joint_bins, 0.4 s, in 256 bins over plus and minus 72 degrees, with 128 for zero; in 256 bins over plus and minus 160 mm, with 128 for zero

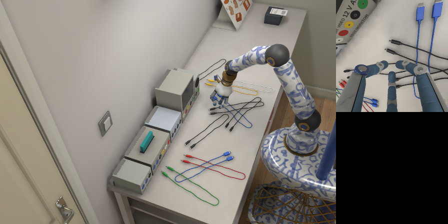R joints 7 27 -16 111 -149 -38 -66, 516 -115 905, 21 13 -97, -90 -35 -25, 20, tips 0 -19 147, 16 9 147, -16 9 147. Torso joints 512. Base. Camera 68 1230 2287, 35 -61 -71, -90 -43 -8

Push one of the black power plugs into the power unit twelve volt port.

138 133 137 128 135 134 103 37 128 128 128 128 128 128 128 128 128 128 128 128 128
